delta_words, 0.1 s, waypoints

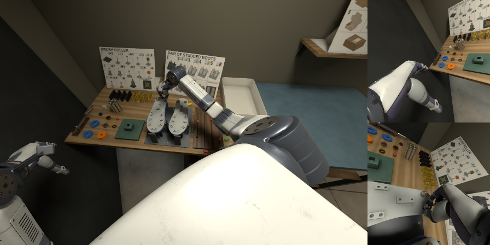R -124 539 575, 1 100 -1, -79 1 61, 3, tips 14 34 124, 16 60 125, 7 44 70, -10 40 62, -21 40 56. L -437 418 146, -4 98 20, 69 18 -70, 96, tips 15 12 123, 21 -106 124, 4 -106 125, -13 -107 122, -28 -104 102. Base. Head -40 54. Camera 671, 0 81 58, 100 0 0

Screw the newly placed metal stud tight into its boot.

R left 1 cw 19 close 3t501510497i501490497m500500499r500500499l501501499 L right 0 tipnear 1 B500500500 E504500
